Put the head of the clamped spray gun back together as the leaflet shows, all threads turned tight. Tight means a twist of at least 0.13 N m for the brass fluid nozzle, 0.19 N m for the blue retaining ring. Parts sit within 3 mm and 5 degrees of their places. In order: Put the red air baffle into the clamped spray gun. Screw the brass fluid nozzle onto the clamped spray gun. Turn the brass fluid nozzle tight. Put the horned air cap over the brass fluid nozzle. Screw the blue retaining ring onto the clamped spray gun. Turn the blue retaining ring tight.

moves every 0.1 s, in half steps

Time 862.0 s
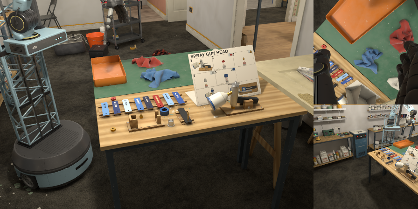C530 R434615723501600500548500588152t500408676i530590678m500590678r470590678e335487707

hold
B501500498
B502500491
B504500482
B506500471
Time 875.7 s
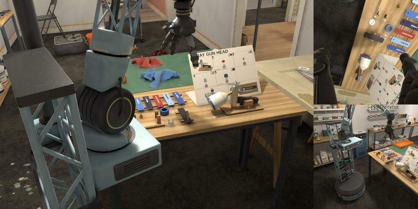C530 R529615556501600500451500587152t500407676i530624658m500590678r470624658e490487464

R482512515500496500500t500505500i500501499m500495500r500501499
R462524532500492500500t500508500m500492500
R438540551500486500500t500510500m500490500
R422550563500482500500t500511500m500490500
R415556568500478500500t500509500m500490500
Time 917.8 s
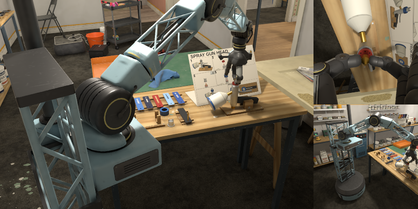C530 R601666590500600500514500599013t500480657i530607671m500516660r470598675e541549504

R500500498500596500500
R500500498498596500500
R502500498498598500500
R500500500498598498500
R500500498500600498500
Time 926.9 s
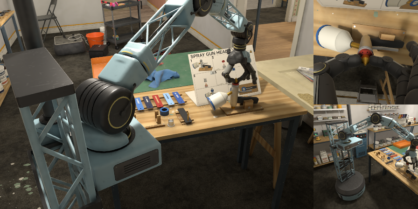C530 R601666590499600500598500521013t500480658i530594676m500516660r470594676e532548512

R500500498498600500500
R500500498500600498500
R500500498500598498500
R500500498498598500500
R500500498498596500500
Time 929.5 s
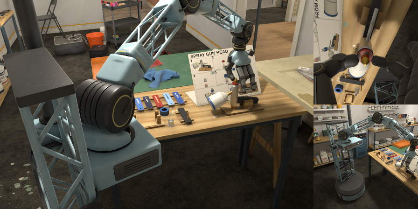C530 R601666590500600500551500414025t500474657i530600674m500522660r470600674e522550521

R500500500502404500500t500501500i500517490r500518490
R500500500500404500500i500516490r500516490
R500498500500402500500i500512492r500512491
R500498500500402500500i500510493r500510492
R502498500502404502500i500506495
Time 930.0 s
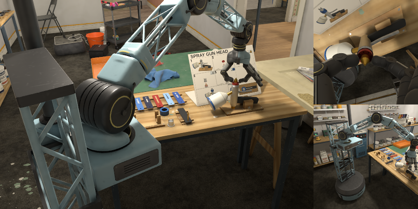C530 R601666590500600500598500482024t500475657i530622659m500522660r470622659e528548516

R500500500502404502500
R500500500502402500500i500502498
R498500500500402500500r500501499
R498498500500404500500
R500500500500404502500i500502498
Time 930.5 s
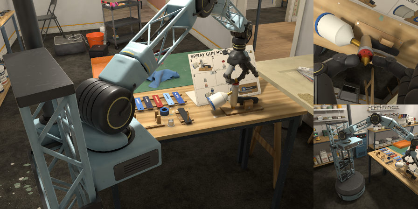C530 R601666590500600500579500562024t500475657i530622659m500522660r470624657e534548510

R500500500502402502500i500503497
R500498500502402500500
R500500500502404500500
R500500498500404500500
R500500498500404500500i500504496
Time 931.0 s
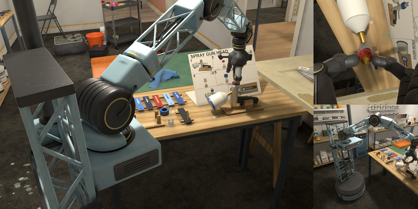C530 R601666590500600500506500600024t500475657i530622659m500522660r470625657e540548505

R500498500502402500500
R498498500502402500500
R500500498500404500500
R500500498500404500500
R500500500500402500500
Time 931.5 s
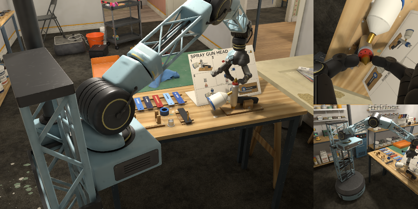C530 R601666590500600500429500570024t500475657i530622659m500522660r470625657e545550500

R500500498500402500500
R500500500500404500500
R500500500502404502500
R500500498502402502500
R500500498502402500500
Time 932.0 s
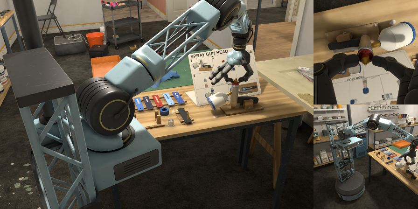C530 R601666590500600500400500492024t500475657i530622659m500522660r470625657e551553495

R500500498500420500500
R500498500500456500500
hold
hold
hold
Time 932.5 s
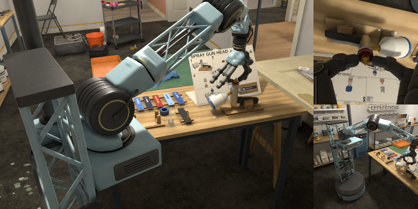C530 R601666590500600500406500465024t500475657i530622659m500522660r470625657e553554494

R498500500500502500500t500501501i500503498m500498500
Rt500505501m500495500
R500500500500504500500t500505500
Rt500505500m500495500
R500500500500504500500t500501500m500495500
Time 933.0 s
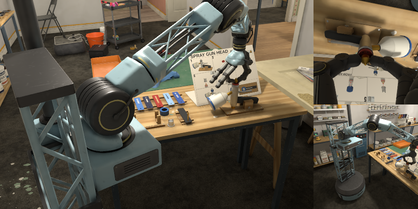C530 R601666590500600500406500467015t500479658i530624657m500518660r470625657e553554494

Rt500499500m500499500
R500500500500504500500t500500499i500498502m500497498r500498502
R500500500500510500500t500503497i500493506m500495496r500493506
R500500500500540500500t500504497m500493496e496498503
R500500500500572500500i500492506r500492506
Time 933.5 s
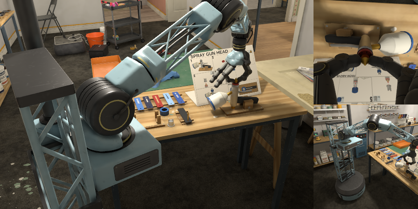C530 R601666590500600500401500485013t500479657i530619662m500516659r470619662e553554494

R500498500498592500500t500505498i500492506m500493497r500492506
R500498500498596500500t500504499i500492506r500492506
R500498500498598498500i500492505r500492505
R500498500500598498500t500505498i500492505m500493497r500492505
R500500500500598500500i500492505r500492505
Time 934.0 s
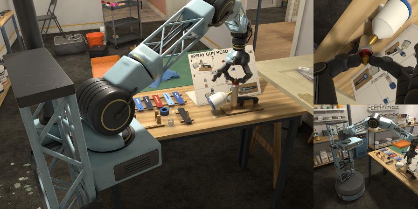C530 R601666590500600500423500564013t500479657i530607670m500516660r470607670e547551499

R502500500500598500500i500492505r500492505
R502500500498596500500i500492505r500492505
R500500500498596500500
R500500500500596500500i500496502r500495502
R500500500500598500500
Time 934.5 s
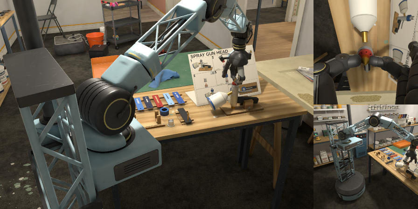C530 R601666590500600500497500600013t500480657i530598675m500516660r470597675e542549504

R500500500500598500500
R502500500498598500500i500499500r500498501
R500500498498598500500
R500500498498598500500i500498500
R500500498500600500500
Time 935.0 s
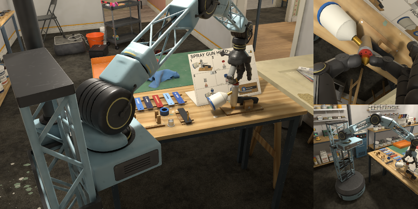C530 R601666590500600500573500568013t500480657i530596676m500516660r470595676e536548509

R500500498500600498500
R500500498500602498500
R500500498498602500500
R500500498498602500500
R500500498498600500500
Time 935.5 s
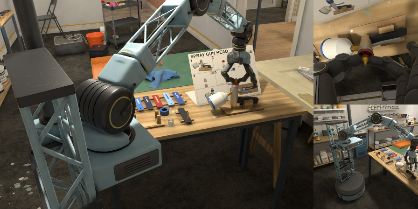C530 R601666590500600500599500486013t500480657i530595676m500516660r470595676e529548514

R500500498500598500500
R500500498500596500500
R500500498500596498500
R500500498498598498500
R500500500500598500500
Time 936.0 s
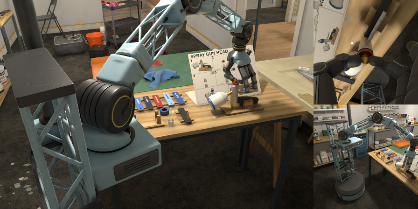C530 R601666590500600500555500416013t500480657i530595676m500516660r470595676e523549519

R500502500500598500500
R498500498500596500500
R498500498498596500500
R500500500498588500500
R500500500498556500500
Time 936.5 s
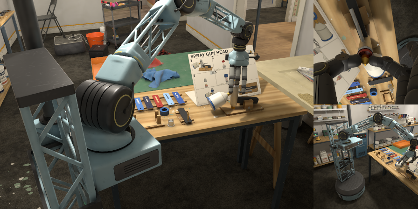C530 R601666590500600500478500402013t500480657i530595676m500516660r470595676e518552524

hold
hold
Rt500504499i500499501
Rt500502499m500496498
R500500500500498500500t500499500i500500499m500499500
Ri500500499m500501500
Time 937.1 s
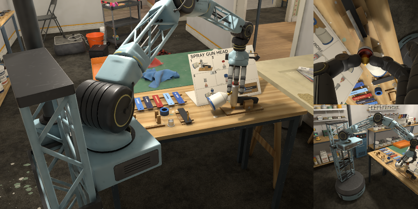C530 R601666590500600500475500403014t500479657i530594676m500517660r470595676e517552524

R500500500500490500500t500499500
R500500500500460500500t500499500i500501500m500501500
R500500498502426500500t500498500i500503499m500502500r500502499
R502500498502406500500t500495500m500504500
R502498500502402500500m500505500
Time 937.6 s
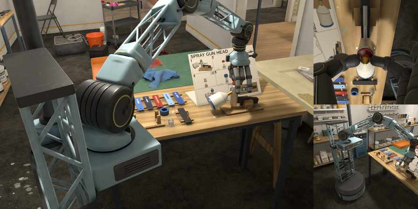C530 R601667590500600500526500403020t500476657i530597675m500520660r470596676e520550522

R502498500500402500500t500497500i500506498r500506497
R500498500500402500500t500501500i500511494m500502500r500513493
R500498500502404500500t500501500i500518489r500518489
R500500500502404500500i500518488r500518489
R500498500502402500500i500516489r500515489
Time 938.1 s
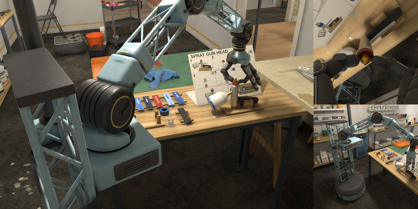C530 R601667590500600500590500455024t500475657i530616664m500523660r470615665e526548517

R500498500500402500500i500510492r500511492
R500498500500404502500i500506495r500507494
R500500500500404502500
R500500500500402500500
R500498500502402500500i500501499
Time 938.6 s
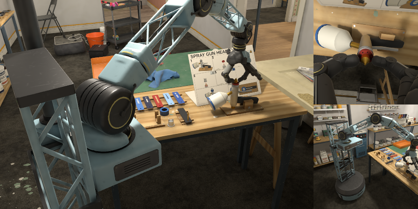C530 R601666590500600500592500538024t500475657i530624657m500523660r470624657e532548512

R498498500502404500500
R502500500500404502500
R500500500500402502500
R500500500500402500500
R498500498502404500500
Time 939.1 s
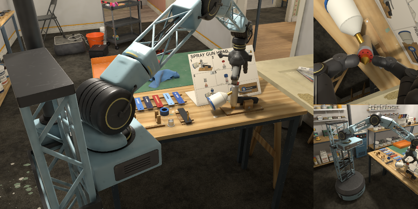C530 R601666590500600500532500595024t500475657i530624657m500523660r470624657e538548507

R498498500502404500500
R500500500500404500500
R500500500500402500500
R500500498500402500500
R500500498500402502500
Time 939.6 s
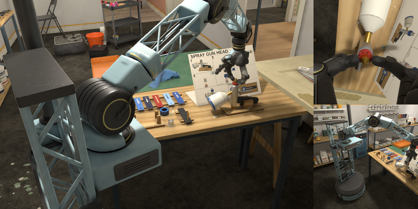C530 R601666590500600500450500587024t500475657i530624657m500523660r470624657e544549502

R500500498500404502500
R500500500502404502500
R500500500502404500500
R500498498502404500500
R500500498500402500500
